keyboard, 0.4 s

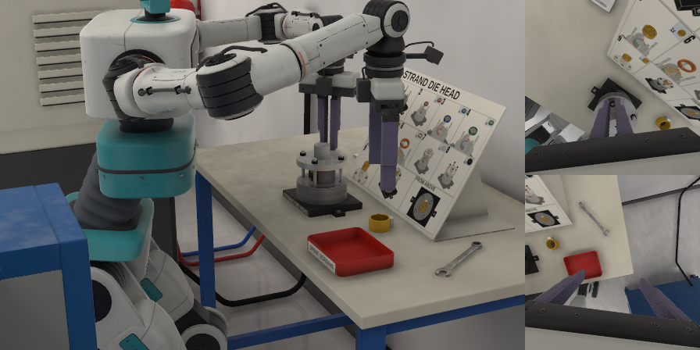R 196 482 1426, 0 100 0, 2 0 -100, 128. L 140 579 1901, 0 100 0, 91 1 -42, 12. Base. Camera 706, -1 32 95, 100 2 0

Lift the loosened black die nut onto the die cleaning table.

L> r3 q4 x12
